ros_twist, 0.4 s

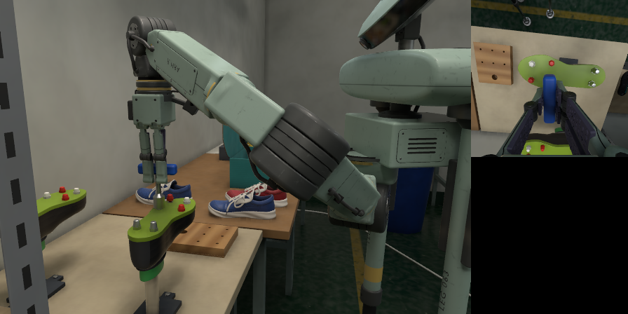R 632 -9 249, 0 0 -100, 28 96 0, 16. Camera 568 680 420, -12 -97 -21, -99 12 0

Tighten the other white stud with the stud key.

twist: {linear: {x: 0.001, y: 0.000, z: 0.006}, angular: {x: -0.02, y: 0.00, z: 1.76}}
gripper: {position: 0.000}
